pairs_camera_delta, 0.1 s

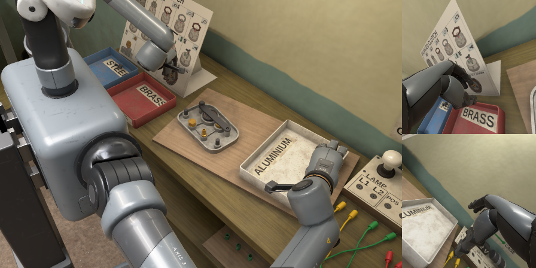R 293 87 1000, 29 29 91, 38 -91 17, 96, tips 17 -13 122, 29 106 123, 6 107 125, -18 107 121. L -107 -205 1382, -1 51 86, -20 84 -50, 27, tips 17 -25 124, 25 -68 125, 6 -69 125, -13 -40 67. Camera 969, 2 -70 -72

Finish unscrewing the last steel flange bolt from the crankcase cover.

R: position x=+0 y=+0 z=+0 thumb thumb_x=+0 thumb_y=+0 thumb_z=+0 index index_x=+0 index_y=+0 index_z=+0 middle middle_x=+0 middle_y=+0 middle_z=+0 ring ring_x=+0 ring_y=+0 ring_z=+0 | L: position x=+35 y=+22 z=-18 rotation rx=-5.9 ry=+14.3 rz=+21.5 grip=+1 thumb thumb_x=+0 thumb_y=-1 thumb_z=+0 index index_x=+0 index_y=+0 index_z=+0 middle middle_x=+0 middle_y=+0 middle_z=+0 ring ring_x=+0 ring_y=+0 ring_z=+0
